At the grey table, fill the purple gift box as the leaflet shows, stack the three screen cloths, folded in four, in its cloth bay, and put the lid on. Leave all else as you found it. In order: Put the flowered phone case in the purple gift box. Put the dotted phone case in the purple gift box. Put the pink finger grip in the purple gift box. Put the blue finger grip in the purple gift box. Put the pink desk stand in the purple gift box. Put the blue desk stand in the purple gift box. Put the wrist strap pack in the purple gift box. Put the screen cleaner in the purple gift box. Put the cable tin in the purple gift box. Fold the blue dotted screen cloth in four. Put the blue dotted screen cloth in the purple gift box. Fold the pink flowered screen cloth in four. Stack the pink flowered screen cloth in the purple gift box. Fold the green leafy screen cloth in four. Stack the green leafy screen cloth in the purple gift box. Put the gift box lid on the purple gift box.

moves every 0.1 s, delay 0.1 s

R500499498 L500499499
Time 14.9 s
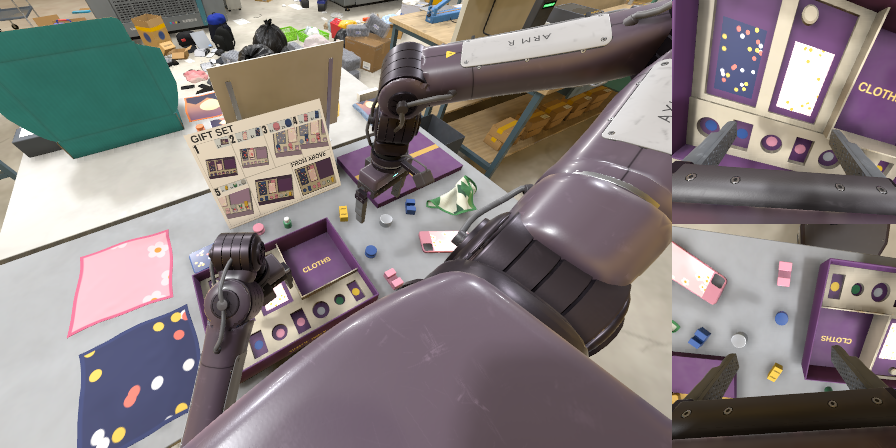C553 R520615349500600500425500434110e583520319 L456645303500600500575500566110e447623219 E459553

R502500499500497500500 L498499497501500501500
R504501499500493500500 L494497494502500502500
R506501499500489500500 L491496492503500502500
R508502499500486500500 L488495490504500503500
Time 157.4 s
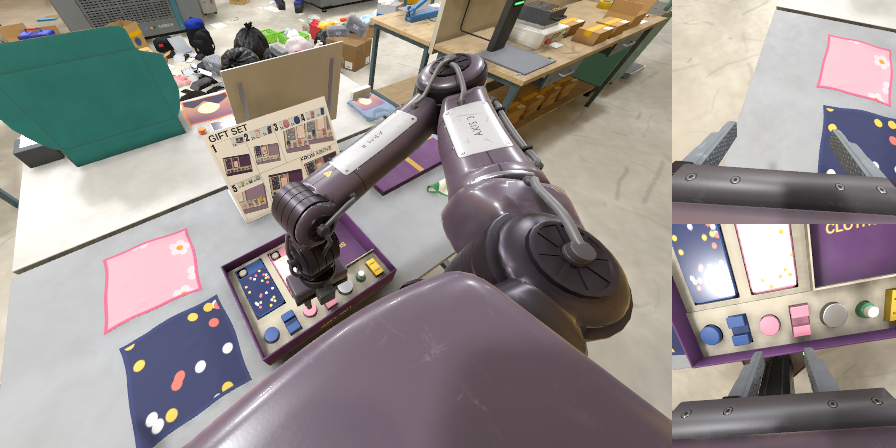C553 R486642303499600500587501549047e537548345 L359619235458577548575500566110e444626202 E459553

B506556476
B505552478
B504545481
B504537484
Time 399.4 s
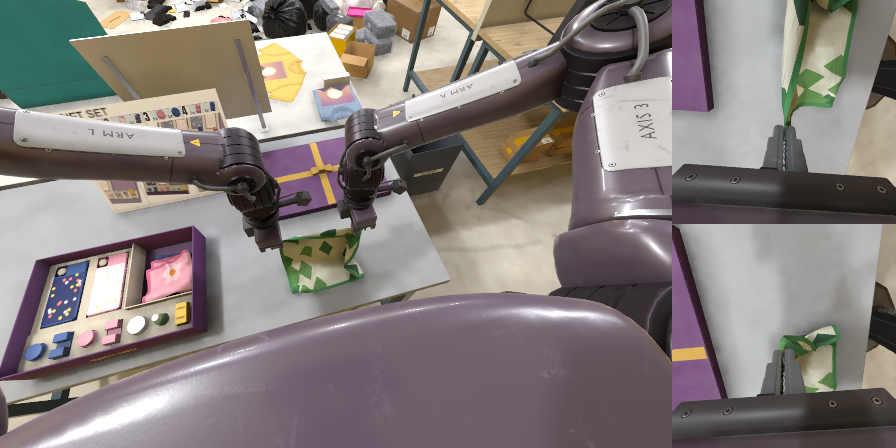C560 R507646331501600500527500404002e569536322 L458643318499600500526500403002e404533288 E486560

R495509517 L495509517
R495508517 L494508517
R495507517 L494508517
R495506518 L494507517
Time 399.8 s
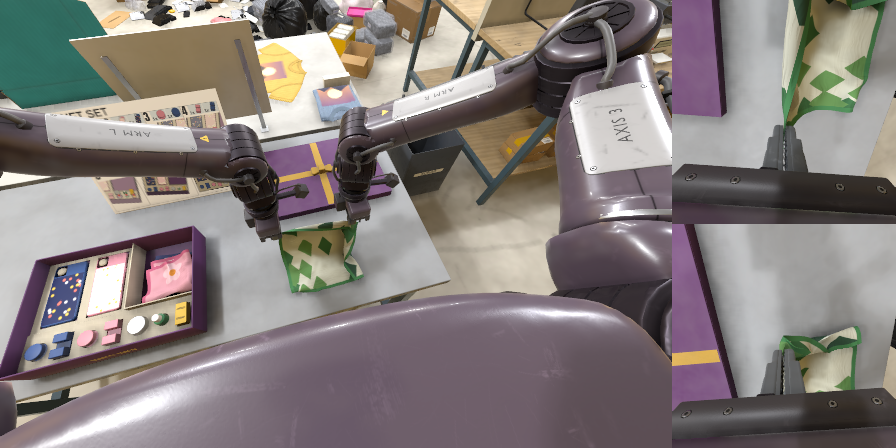C560 R505651339501600500527500404002e565539324 L456648326499600500526500403002e406536289 E486560

R495505518e486503503 L494505518e510502505
R495504518e486502503 L495503519e511502505
R495502519e487502502 L494501519
R495501519 L494501518
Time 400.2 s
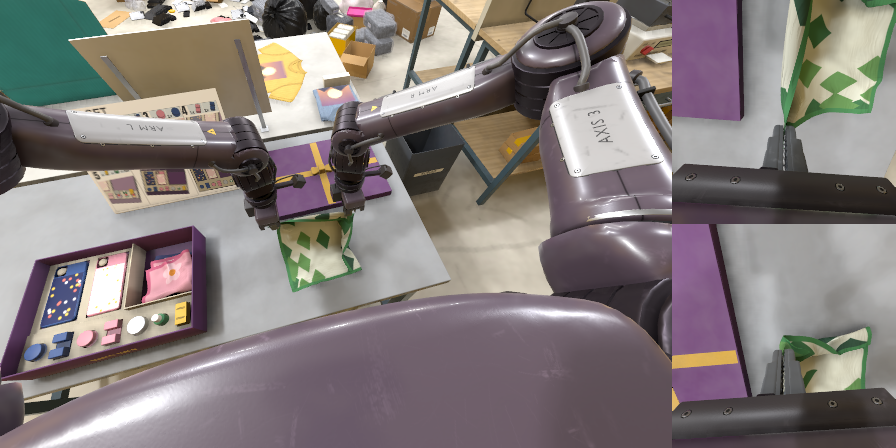C560 R502653348500600500526500404002e560540325 L453650335499600500526500403002e409537291 E486560

R495500517 L495501517
R496501514 L496501514
R497501511 L496500511
R498500508 L497499508
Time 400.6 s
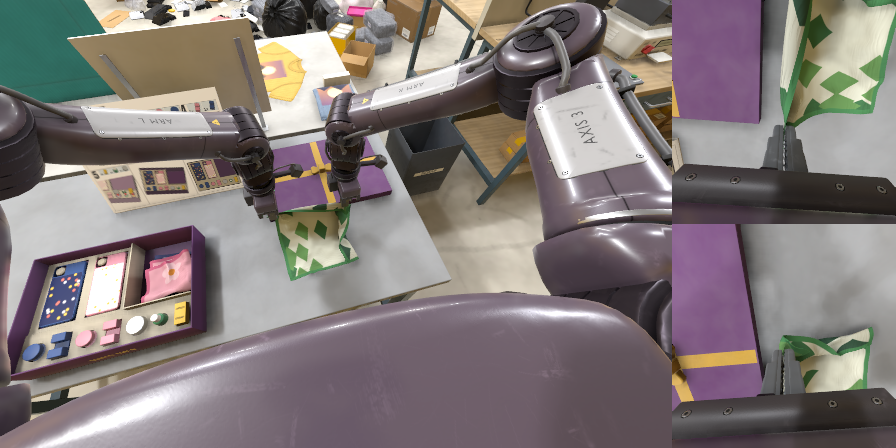C560 R501653355501600500527500404002e555541325 L452650342499600500526500403002e412539293 E486560

hold
L499500499
hold
hold
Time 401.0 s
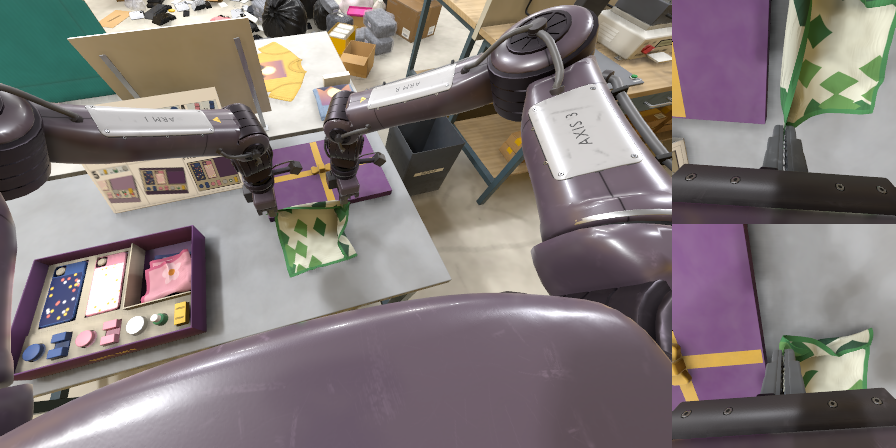C560 R500653357501600500527500404002e554542325 L451650344499600500526500403002e413539293 E486560

hold
R500501502 L499502501
R499504504 L498505503
R499507505e493514501 L498508505
R499509506e494516501 L498510506e507513504
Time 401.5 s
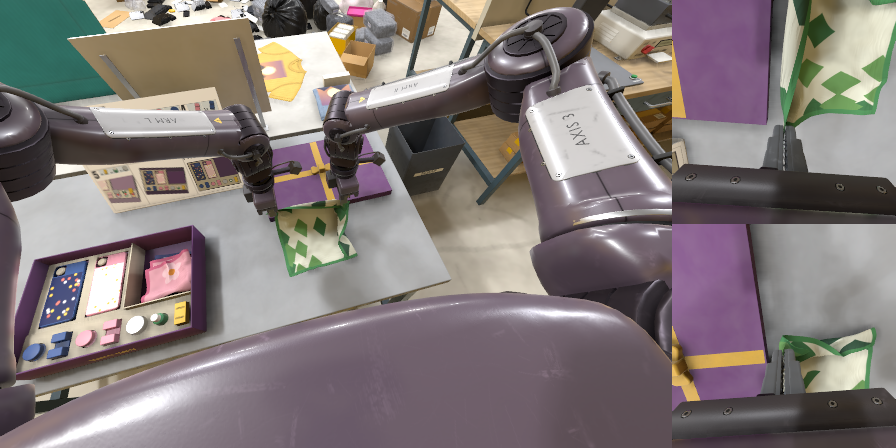C560 R500653358500600500526500404002e553543326 L450651345499600500526500403002e414540294 E486560

R499510508 L498511507e504518504
R498510508 L497512507e505520504
R497509507 L496512507
R498509507 L497511507
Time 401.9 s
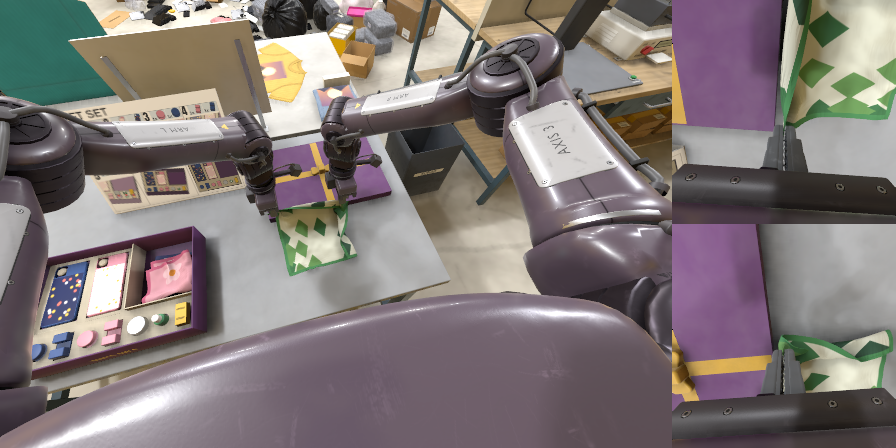C560 R499659361501600500526499404002e550549326 L450657348500600500526500403002e416548294 E486560

R498509506 L497509507
R499508505 L498508506
R500505504 L498506504
R499503502 L498504502
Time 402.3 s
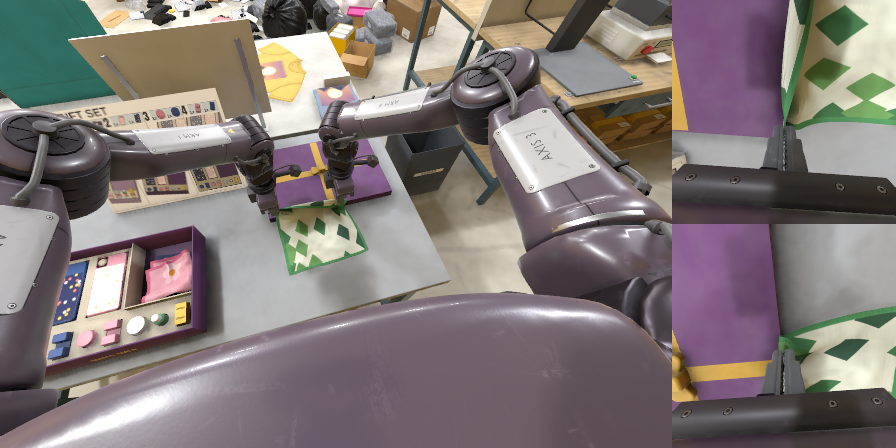C560 R498663365500600500527500404002e547552326 L448662352499600500526500403002e419552295 E486560

R500501501 L499502500
hold
hold
hold
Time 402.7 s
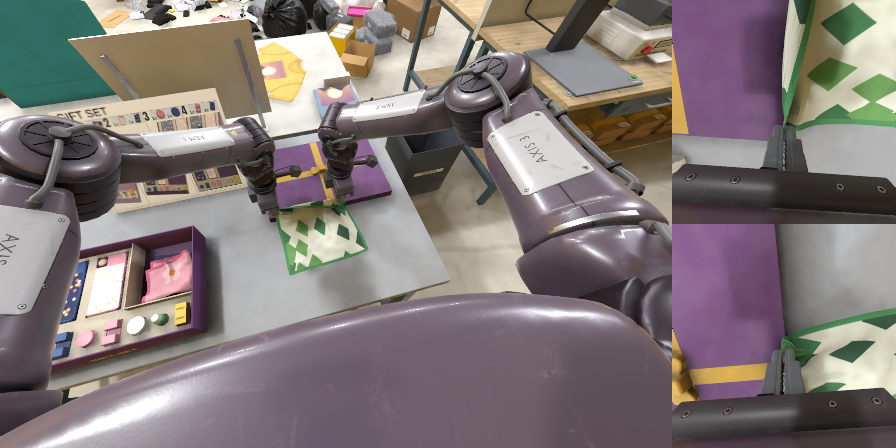C560 R498664366500600500527500404002e546553326 L448664353499600500526500403002e420553296 E486560

R500500499500500500538 L499499499500500500538
hold
hold
hold
hold
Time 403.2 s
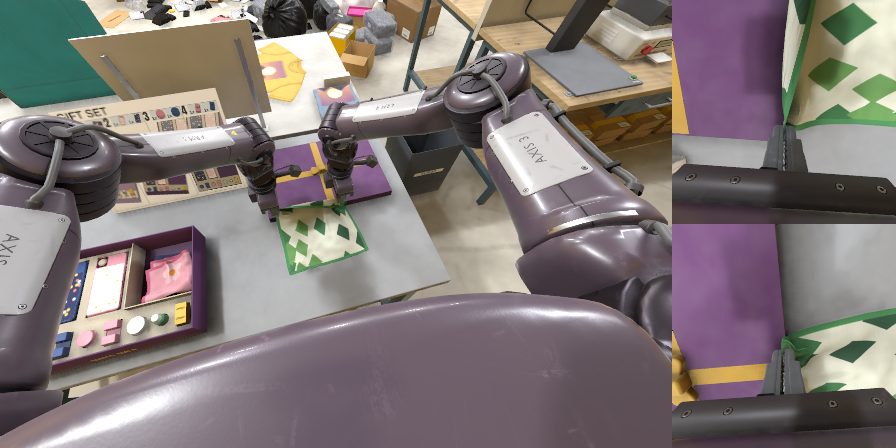C560 R497665366500600500527500404002e545553326 L448664353500600500526500403002e420553296 E486560

hold
hold
hold
L500499499
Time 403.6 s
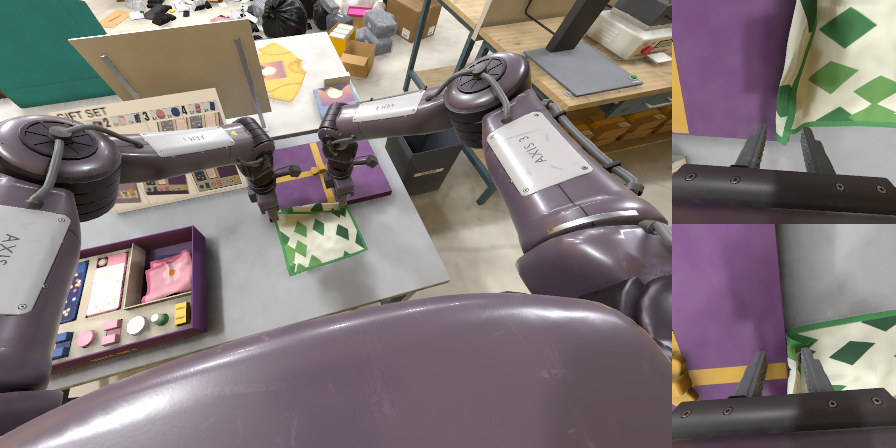C560 R498665366500600500526500404040e545553326 L448664353499600500526500403040e420553296 E486560

R500499500 L500499500
R499498502 L499499502
R499497503 L498498503
R499494504500500500503 L498494503500500500503
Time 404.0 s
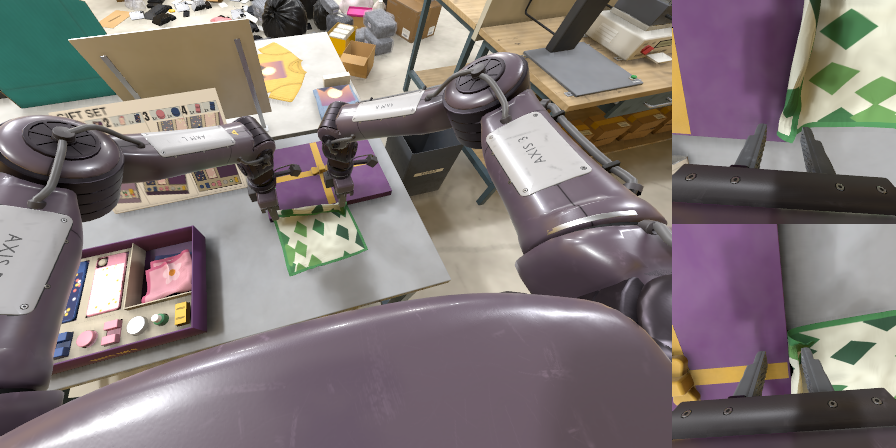C560 R498665367500600500526500404040e545553326 L448663354499600500526500403040e421553296 E486560

R499490504 L499489503
R499484500500500500506 L500483500500500500506
R500478495 L500478495
R503477489500500500510 L502477488501500500504
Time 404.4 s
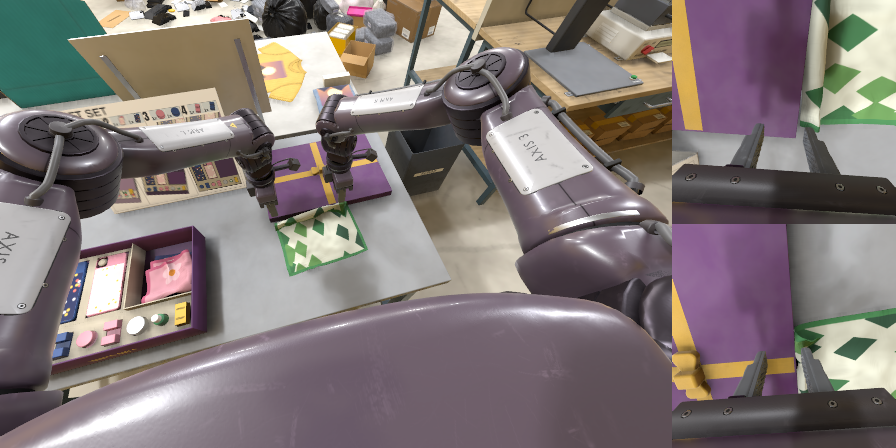C560 R497660369500600500527499404040e545551326 L448659356499600500526500403046e421551296 E486560

R505479481 L505480481
R506486475 L506487476
R507494474 L506494474
R505499481e509496500 L505498480
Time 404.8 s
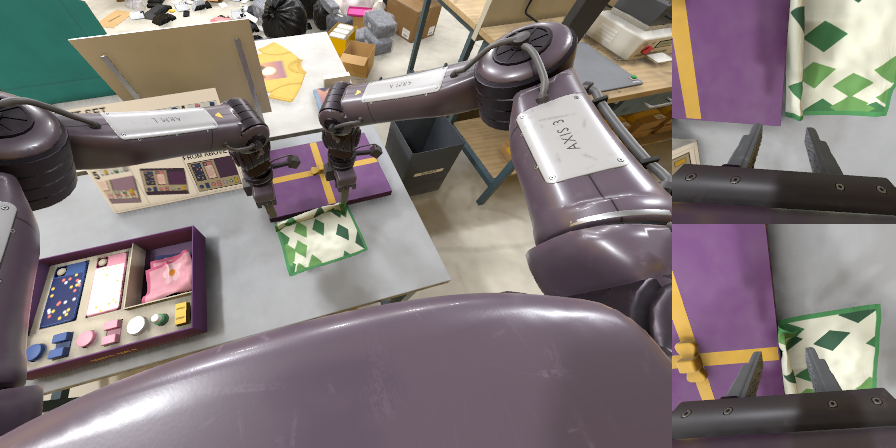C560 R499652362500600500527500404050e553545326 L449651349499600501526501403050e414544294 E486560

R502500491500500500500 L502500491e499504499
R501500498500500500503e496500500 L500501498499500500503
Re496499500
R499497500
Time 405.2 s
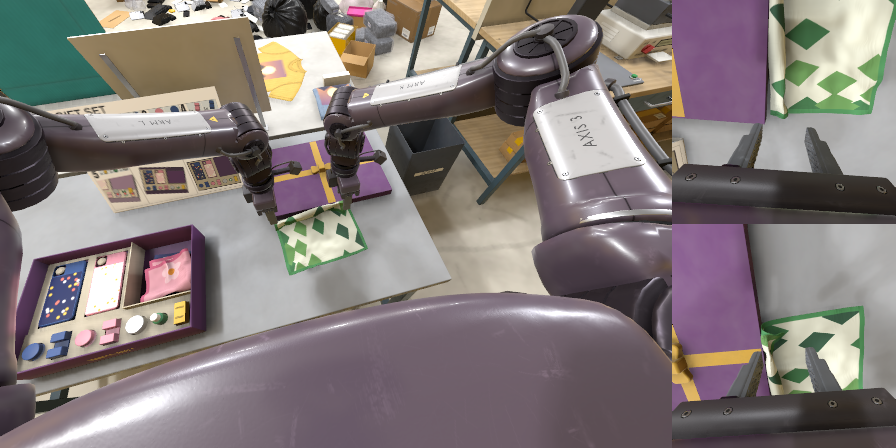C560 R500651357500600500527500404050e556543326 L451650344499600500526501403050e411543293 E486560

hold
L500498498501500500503
L500499498
hold
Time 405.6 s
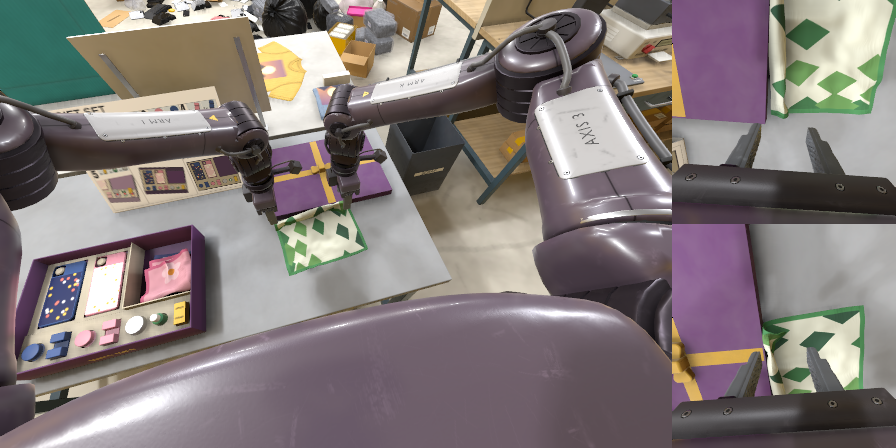C560 R500651357500600500527500404053e556542325 L451650344499600500526500403053e411543292 E486560

hold
hold
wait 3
L501500499
hold
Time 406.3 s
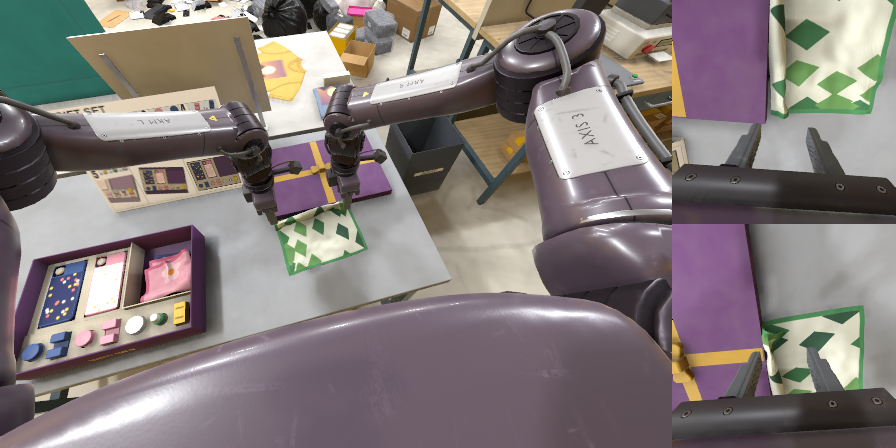C560 R500651357500600500527500404053e556542325 L451650344499600501526501403053e411543292 E486560

hold
L500499498
hold
R500500497 L500499497
R503501493 L502501492500499500500
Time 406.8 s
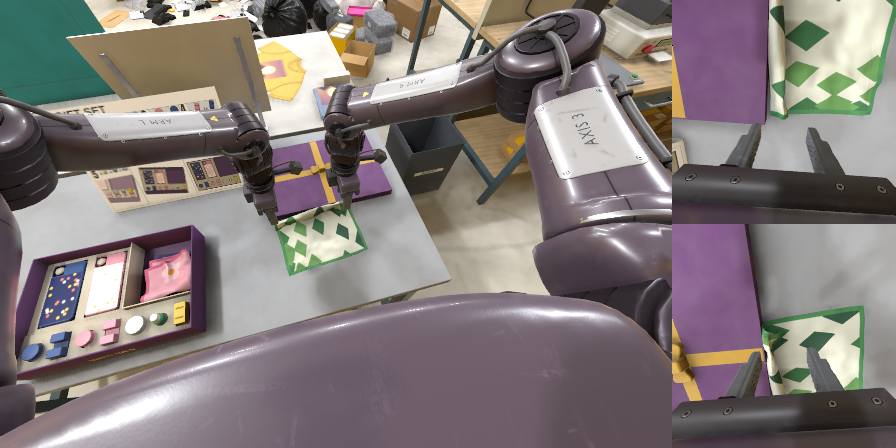C560 R500651357500600500527500404053e556542325 L451650344499600500526501403053e411543293 E486560

R506503487500499500500 L505503486500498500500
R509505482500498500500 L508506479
R511506478500498500500 L510507474500498500500
R512507475500498500500 L512508472500498500500
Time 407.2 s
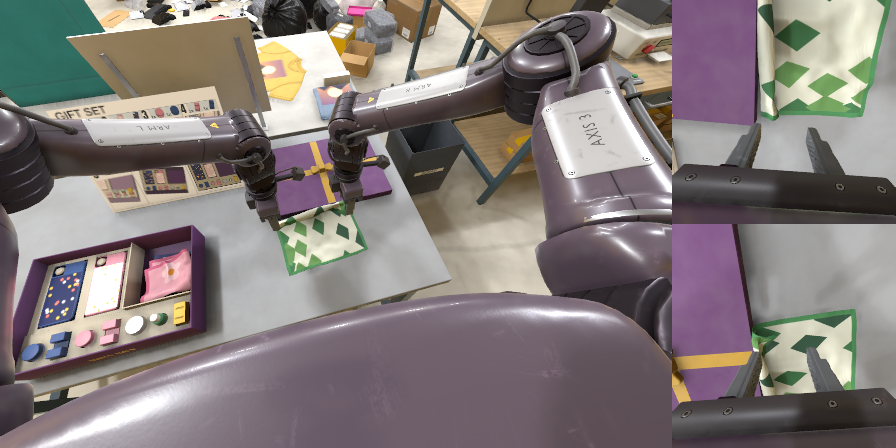C560 R502652354500600500528500404053e559543325 L453651340499600501528501404053e409544292 E486560

R513508475500498500500 L511508471500498500500
R513509475500497500500 L511508471500497500500
R512510477 L511510472e499507500
R510514480500498500500e510514498 L509514476500498500500e502508501
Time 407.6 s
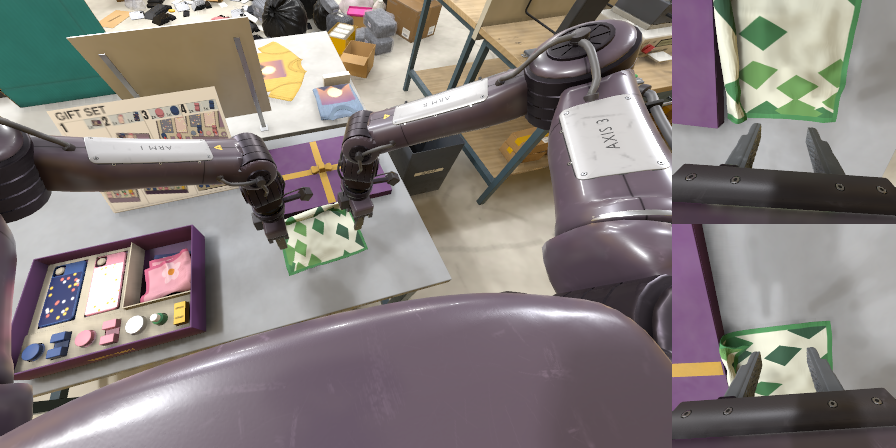C560 R508656342500600500532500405053e566544324 L458655327499600501531501405053e406547291 E486560

R507518484e506517500 L508518481e505510502
R505520489500499500500e499514500 L505521486499499500500
R503519493e496512501 L503520490
R501515495500499500500e498513500 L502517493500499499500
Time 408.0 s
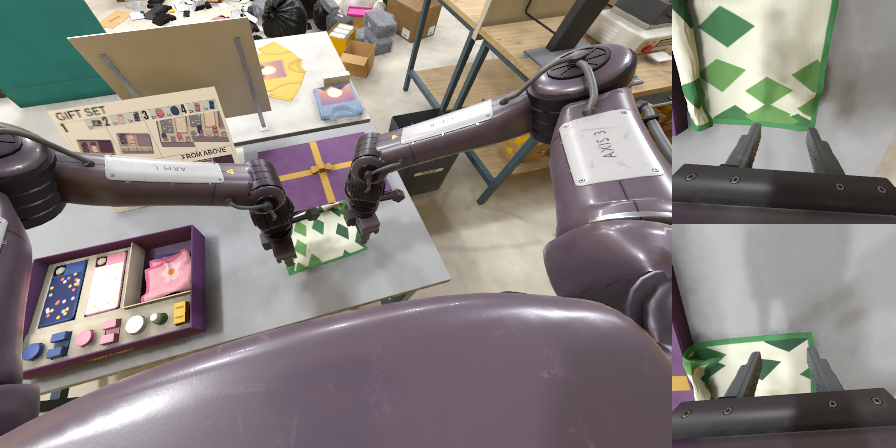C560 R511664336500600500534500406053e569550323 L462664319499600500533500406053e408551292 E486560

R501510496e501513499 L501513495
R501505497 L500506497
hold
hold
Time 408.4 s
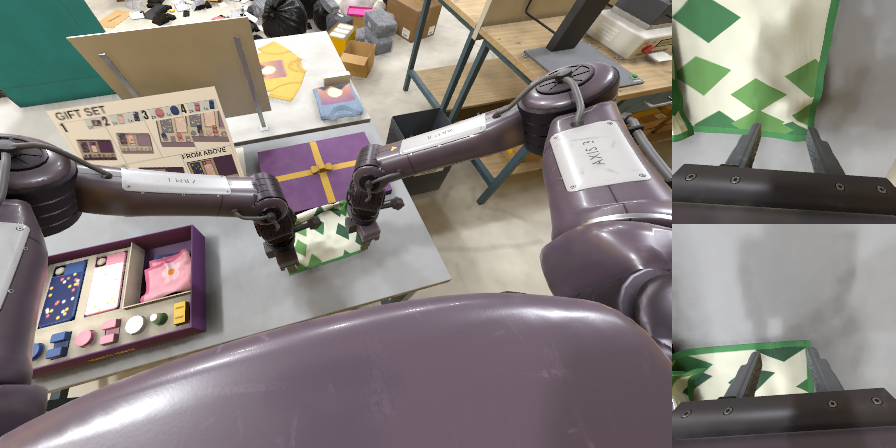C560 R512669334500600499534499406053e570554323 L462669316500600500534500406053e408555292 E486560

hold
hold
R499502499 L500502499
R499504499 L500505499
R500503499 L500506499
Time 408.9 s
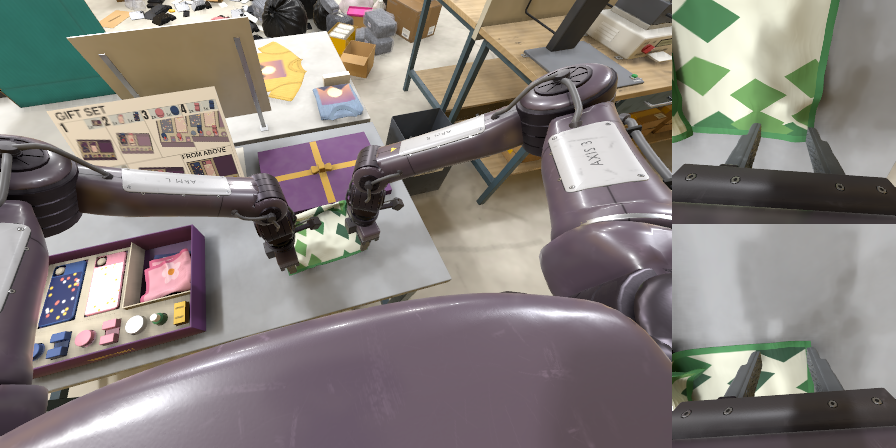C560 R512670334500600500534500406053e570554323 L462670317500600500534500406053e408555292 E486560

R500502499 L500504499
R500501499
R500500499
R500500499 L499500499
R500501499 L499501499
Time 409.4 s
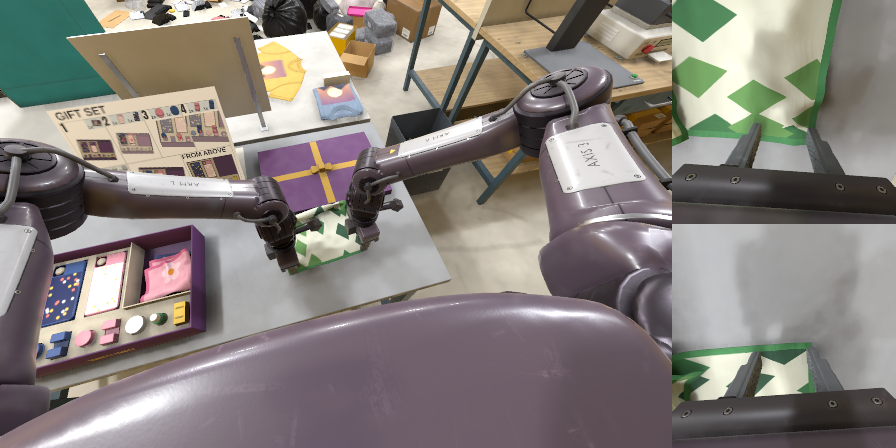C560 R512671334500600500534500406053e569555323 L463671317500600500534500406053e409557292 E486560

R500501499 L499502499
R500501498500500500494 L500502499500500500494
hold
R500501499 L499502499500500500494
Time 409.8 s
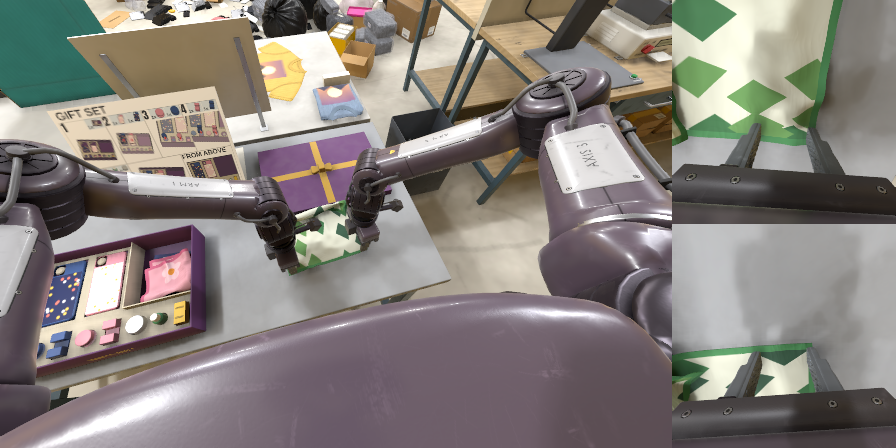C560 R512672335500600500534500406053e569556323 L462672317500600500534500406053e409557292 E486560

R500502499
hold
hold
hold
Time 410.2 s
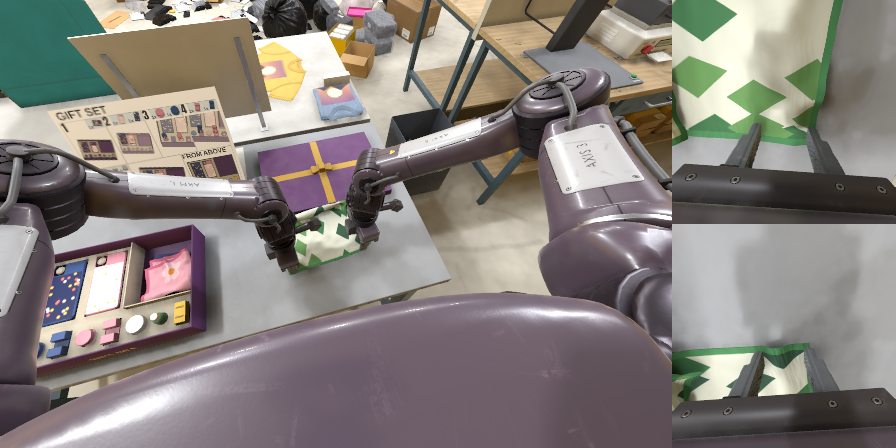C560 R512672335500600500534500406047e569556324 L462672317500600500534500406053e409557292 E486560

hold
R500501499
hold
R500501499500500500495 L500502498500500500494
hold
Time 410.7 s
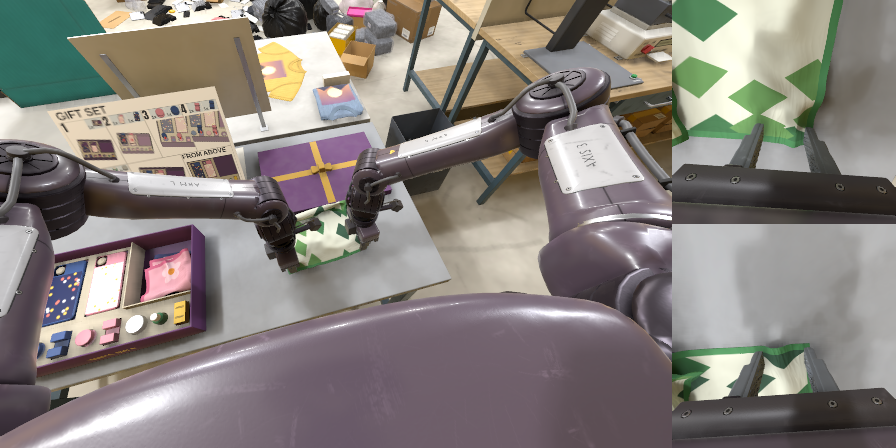C560 R512672335500600500534500406047e569556323 L462672317500600500534500406042e409557292 E486560

R500502499500500499495
hold
R500501499500500500500
hold
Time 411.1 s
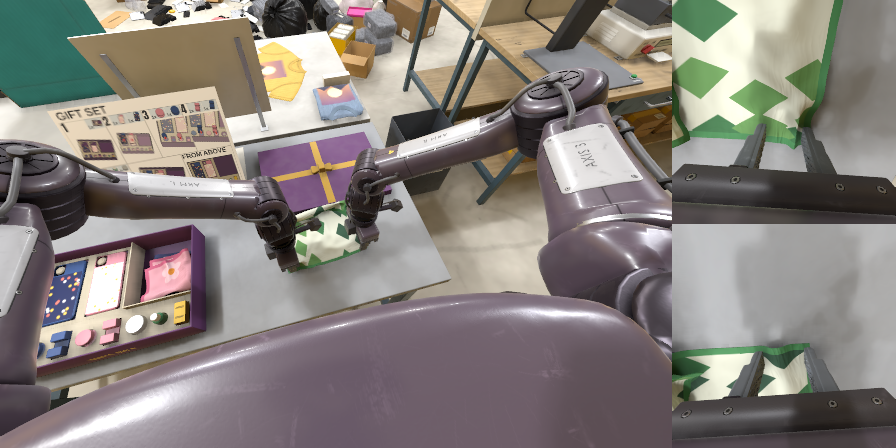C560 R512672335501600500534500406047e569556324 L462672317500600500534500406041e409557292 E486560

R500502499
hold
hold
hold
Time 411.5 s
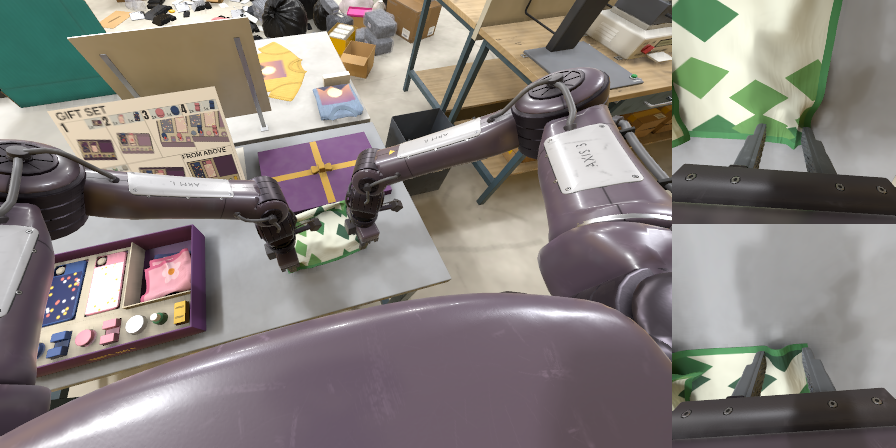C560 R512672335500600500534500406042e569556323 L462672317500600500534500406041e409557292 E486560

R500501498500500500494 L499502499500500500495
hold
R500502499
hold
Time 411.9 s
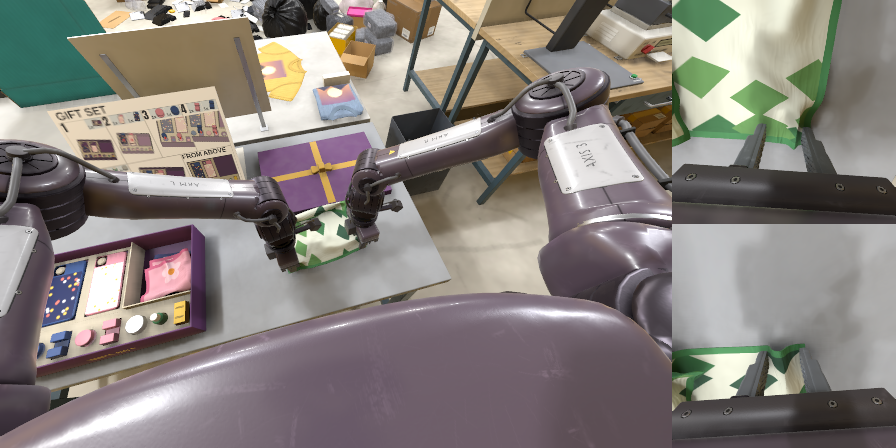C560 R512672335500600500534500406036e569556323 L462672317500600500534500406041e409557292 E486560

hold
hold
R500501499500500500495 L500502498500500501494
hold
R500502499
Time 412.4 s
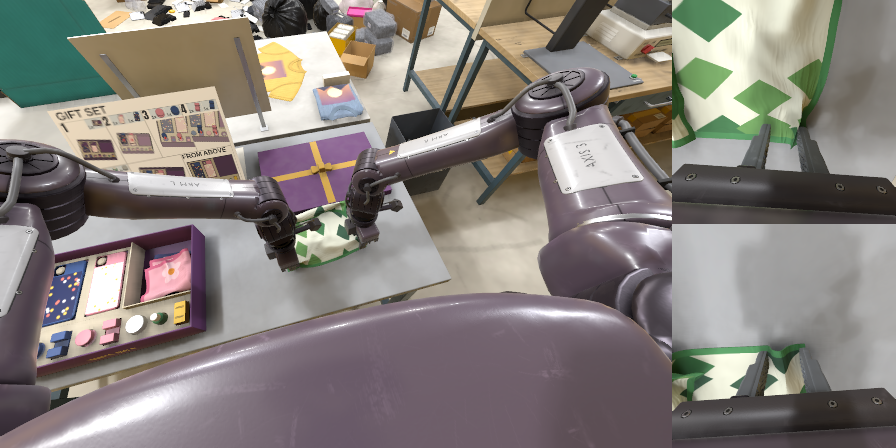C560 R512672335500600500534500406036e569556323 L462672317499600500534500406031e409557292 E486560

hold
hold
hold
R501501498500500500494 L499502499500500500495
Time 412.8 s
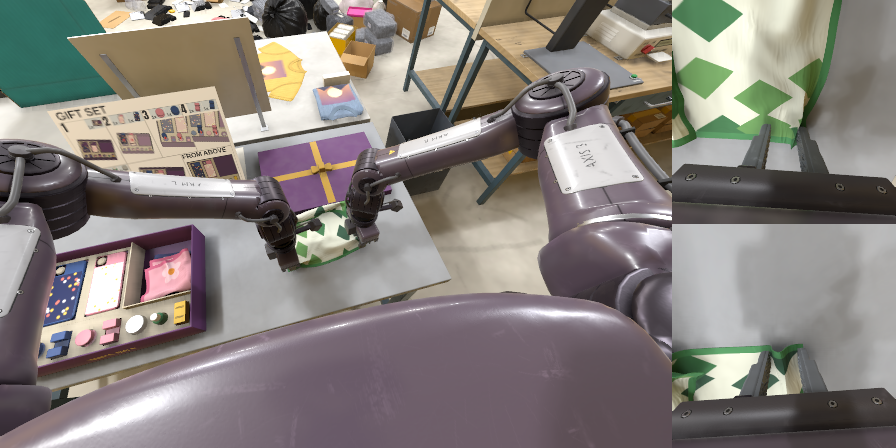C560 R512672335500600500534500406031e569556323 L462672317499600500534500406030e409557292 E486560

hold
R500502499
hold
hold
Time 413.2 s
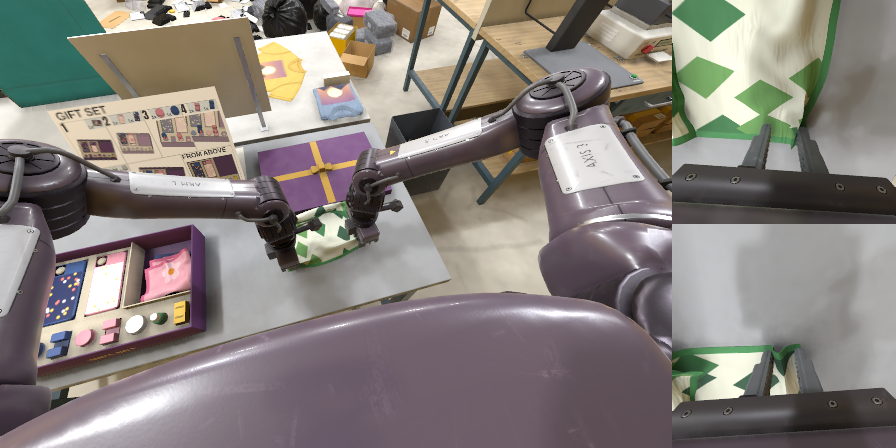C560 R512672335500600500534500406025e569556323 L462672317499600500534500406030e409557292 E486560

hold
R500502499500500500495 L500503498500500500494
hold
hold
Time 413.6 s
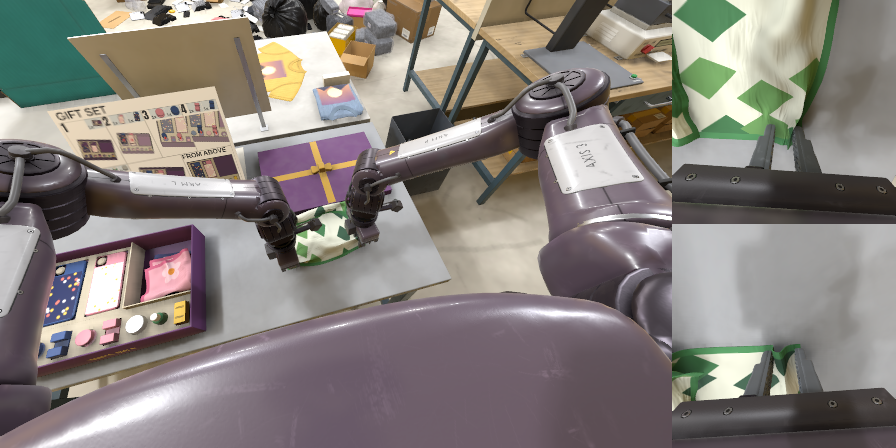C560 R512672335500600500534500406025e569556323 L462672317499600500534500406020e409557292 E486560

L499502499
hold
hold
R500501499500500500494 L499503499500500500495
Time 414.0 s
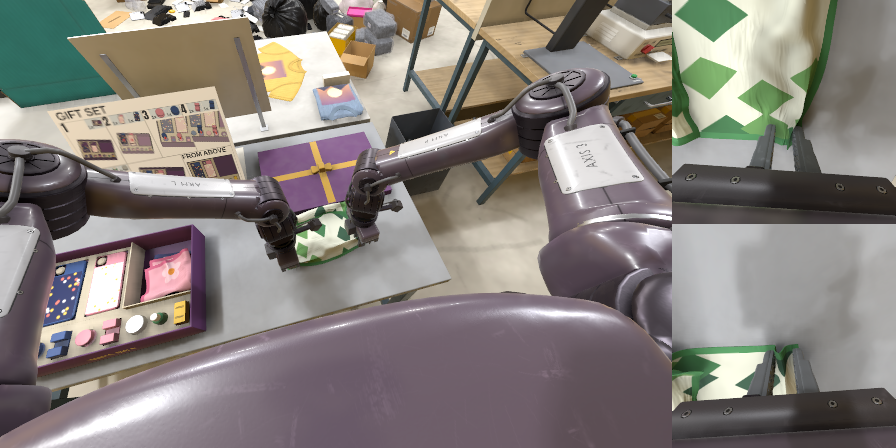C560 R512672335500600500534500406021e569556323 L462672317499600500534500406020e409557292 E486560

hold
R500502499
L499502498
hold
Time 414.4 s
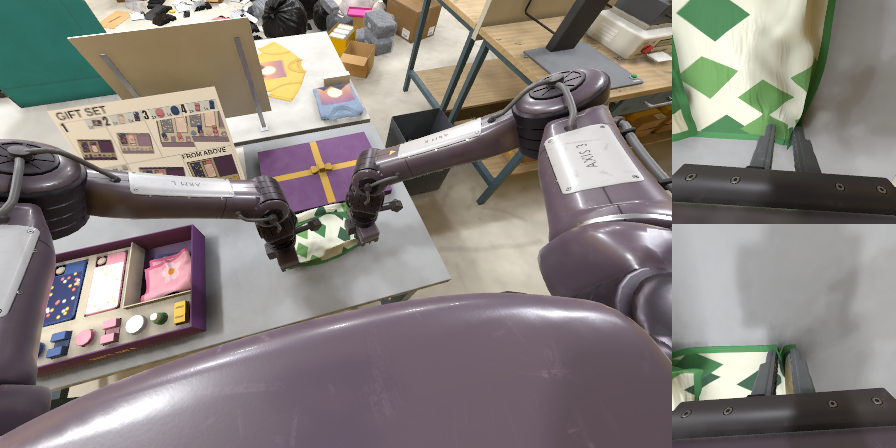C560 R512672335500600500534500406015e569556324 L462672317499600500534500406020e409557292 E486560

hold
L499503499
hold
R501502499500500500495 L500503499500500500495
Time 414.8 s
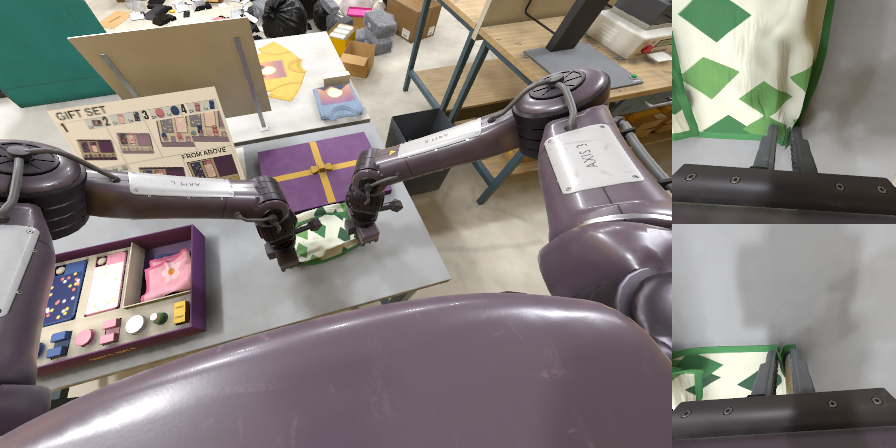C560 R512672335500600500534500406015e569556324 L462672317499600500534500406015e409557292 E486560

hold
hold
L500502498
R500502499
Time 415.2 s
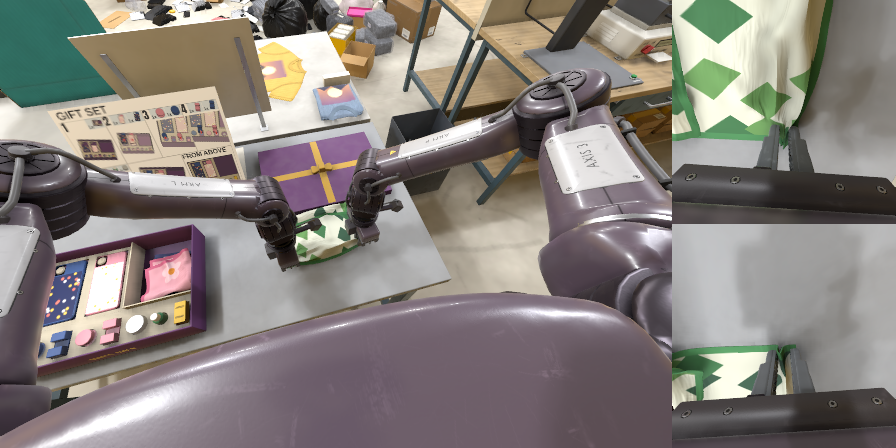C560 R512672335500600500534500406010e569556323 L462672317500600500534500406010e409557292 E486560

hold
R500502499500500499497 L499503498500500500497
hold
R500502499500500500504
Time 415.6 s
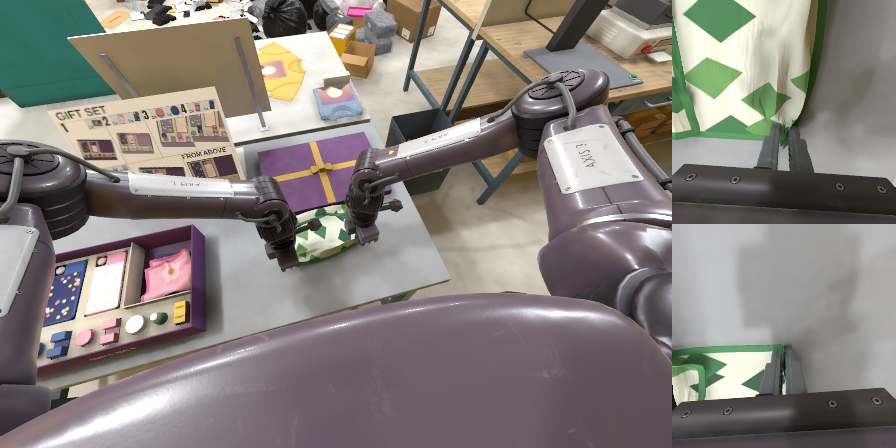C560 R512672335501600500535500406004e569556324 L462672317500600500534500406010e409557292 E486560

hold
hold
hold
R501501499500500500495 L499502499500500500495
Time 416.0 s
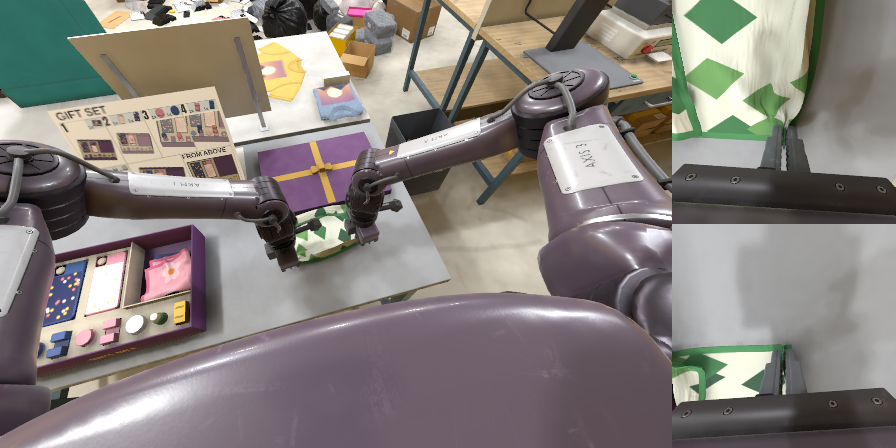C560 R512672335500600500535500406004e569556324 L462672317500600500534500406005e409557292 E486560

hold
R500502499 L500503498
hold
hold
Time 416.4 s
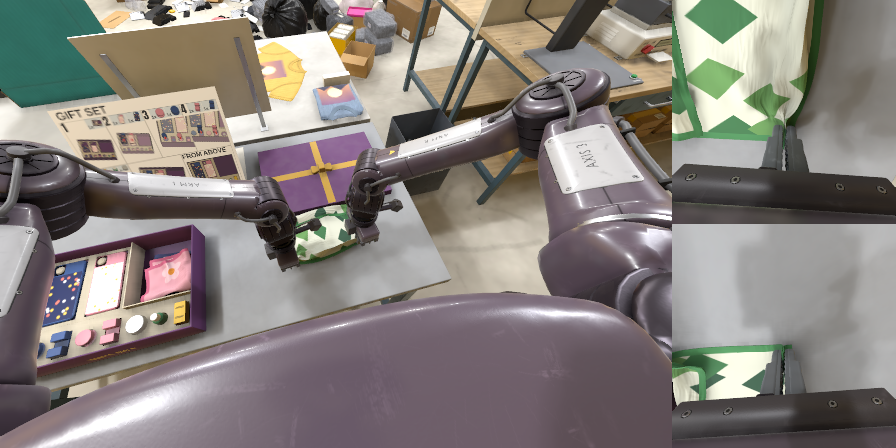C560 R512672335500600500535500406003e569556323 L462672317500600500535500406003e409557292 E486560

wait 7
R500495498 L499496499
R500488498499501500500 L499489499500501500500
R500481499 L499481500
R500476499500502500500 L499476499500502500500
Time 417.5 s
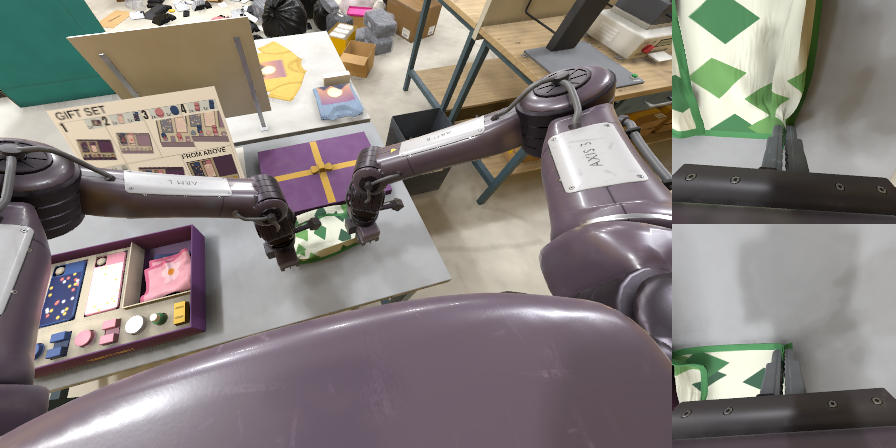C560 R512669334500600500534500406003e570555323 L462670317500600500534500406003e408556291 E486560

R500473498 L498474499
R499472498500502500500 L498473499500502500500
R499472497e502493500 L499473500e497482498
R500473496e502485498 L499474499499501500500
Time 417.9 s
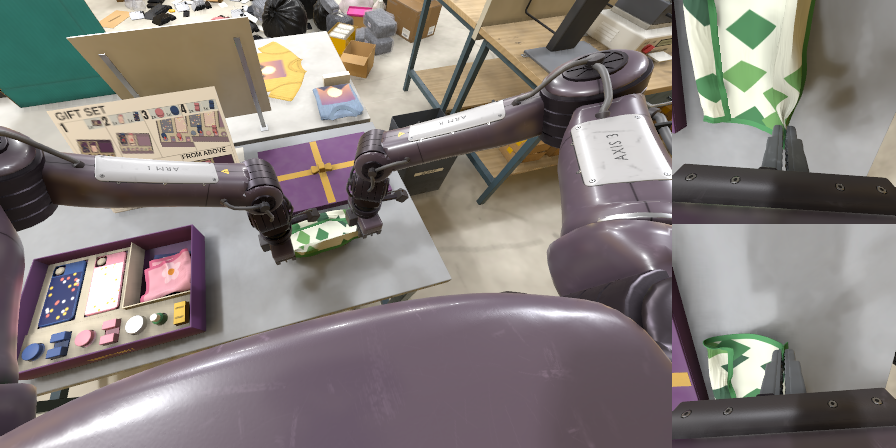C560 R512658334500600500532500405003e574549322 L462659317500600500531501405003e405549291 E486560

R500474496500501500500 L499474497
R500473495 L499473496500501500500
R500473494500501500500 L499473496
R500473493500501500500 L499473495500501500500
